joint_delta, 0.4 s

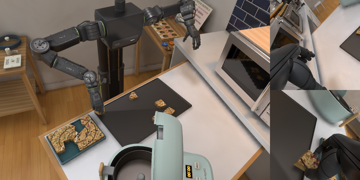R joints 110 86 -135 130 37 -53 73, 422 -338 65, -1 0 -100, 99 -14 -1, 19, tips 12 18 104, 13 60 105, 6 38 54, -8 35 49, -18 35 44. L joints 155 86 -129 136 84 -80 50, 400 298 297, 0 -1 -100, -100 0 0, 81, tips 13 10 103, 18 -89 104, 3 -90 105, -11 -90 102, -24 -88 86. Torso joints 895. Base. Camera 1141 -608 991, -58 40 -71, 53 85 5

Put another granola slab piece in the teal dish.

R366648663338746676048485t501507498i501492499m500500500r500500500l501500500 L526497468500498506501500 T501 B500500500
